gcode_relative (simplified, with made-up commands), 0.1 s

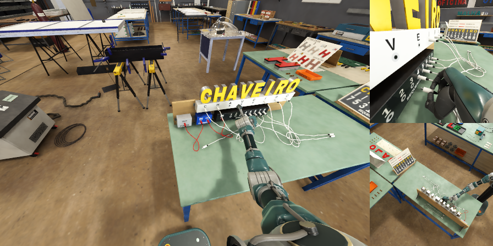R 654 -553 48, 60 -12 -79, 1 -99 16, 1, tips 18 35 106, 19 56 108, 6 45 63, -10 43 56, -22 42 51. Base. Head -11 46. Camera 132 -21 666, 68 -14 -72, -20 -98 0

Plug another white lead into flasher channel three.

G91 G1 X1.1 Y-0.1 Z0.2 A0.1 B0.3 C-0.3 S0.2
M100 (middle) 0.0 0.0 1.1
M100 (little) 0.6 -1.0 0.9
